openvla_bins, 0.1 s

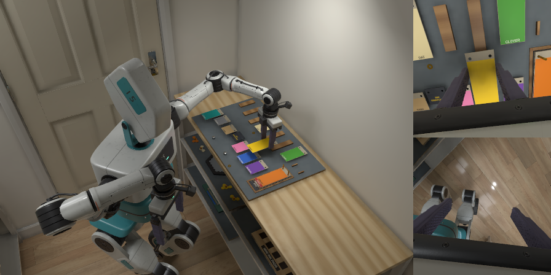R -119 286 1259, 4 74 68, -39 63 -67, 128. L 283 18 1783, 3 73 68, 42 61 -67, 57. Base. Camera 1308, -3 -73 -68

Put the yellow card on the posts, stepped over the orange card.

128 128 128 128 128 128 255 130 141 114 128 128 128 102 128 128 128
